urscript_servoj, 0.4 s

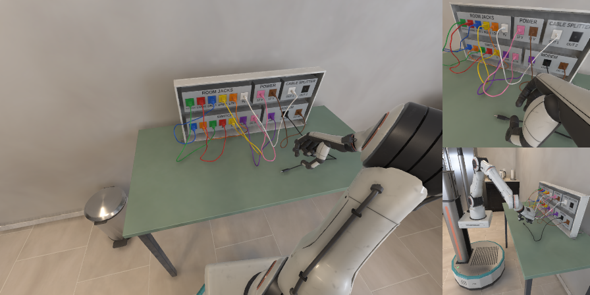R joints 49 22 104 30 78 -98, 516 -237 67, -6 49 -87, 99 15 1, 12, tips 25 43 155, 25 91 157, 9 62 105, -14 57 94, -30 55 84. Torso joints 390. Base. Camera 23 147 660, 71 -7 -70, -10 -100 0
servoj([0.8615, 0.3901, 1.8079, 0.5217, 1.3700, -1.7049])
rq_move(232)
set_thumb([0.025, 0.043, 0.155])
set_index([0.025, 0.091, 0.157])
set_middle([0.009, 0.062, 0.105])
set_ring([-0.014, 0.057, 0.094])
set_little([-0.030, 0.055, 0.084])
set_torso([0.390])
set_base([0.000, 0.000, 0.0000])

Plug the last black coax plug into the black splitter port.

servoj([0.8590, 0.4216, 1.8041, 0.5064, 1.3907, -1.7407])
set_index([0.025, 0.090, 0.157])
set_ring([-0.014, 0.057, 0.093])
set_little([-0.029, 0.055, 0.084])
set_base([0.000, 0.000, 0.0002])
